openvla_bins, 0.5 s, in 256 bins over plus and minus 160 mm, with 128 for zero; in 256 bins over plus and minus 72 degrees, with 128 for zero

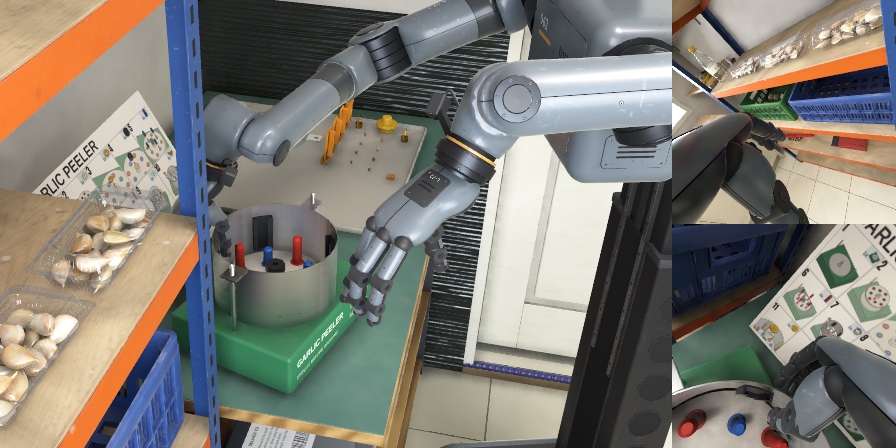R -198 45 1427, 32 81 49, -95 27 17, 24, tips 17 26 124, 25 67 125, 6 66 125, -13 40 65. L 68 60 970, -3 84 55, 81 -30 50, 96, tips 17 13 122, 29 -106 123, 6 -107 125, -18 -107 121. Base. Camera 958, 3 -84 -54

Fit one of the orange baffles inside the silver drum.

128 115 120 128 128 128 64 128 128 128 128 128 128 128 128 128 128 128 128 128 128 128 128 128 128 255 128 128 128 128 128 128 128 128 128 128 128 128 128 128 128
